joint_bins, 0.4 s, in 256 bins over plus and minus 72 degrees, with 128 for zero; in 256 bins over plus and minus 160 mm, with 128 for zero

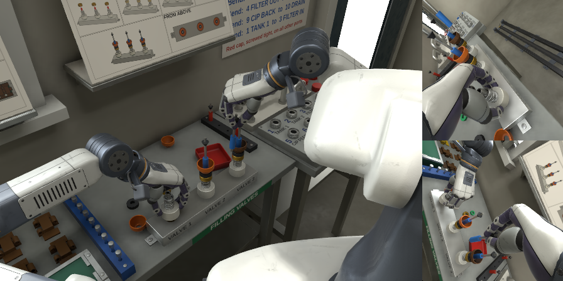R joints 85 21 -58 98 81 -77 -8, 534 48 1053, 24 6 -97, 20 97 11, 0, tips 15 41 124, 24 51 125, 6 53 125, -10 42 60, -21 40 54. L joints 81 71 -83 121 95 -54 -15, 458 209 874, 0 0 -100, -48 88 0, 36, tips 15 -20 124, 24 -71 125, 6 -71 125, -10 -40 63, -21 -40 57. Torso joints 588. Base. Camera -88 152 1484, 79 -6 -61, -8 -100 0

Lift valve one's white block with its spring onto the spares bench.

128 128 128 128 128 128 128 0 128 128 128 128 128 128 128 128 128 128 128 128 128 128 128 142 127 132 127 140 115 131 56 128 128 127 128 128 128 128 128 127 128 128 125 128 128 127 128 128 128 128
